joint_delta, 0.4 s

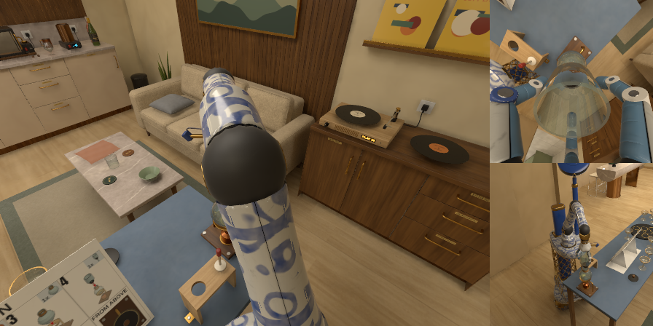R joints -19 22 -34 82 13 80 40, 528 -41 1173, 0 1 -100, 58 -82 -1, 78, tips 0 -47 146, 41 25 146, -40 24 146. Torso joints 585. Base. Camera 19 116 1621, 71 -32 -62, -41 -91 0

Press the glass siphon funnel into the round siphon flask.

R498504505543503452495485t500532491i459478484m540476483 B500500500
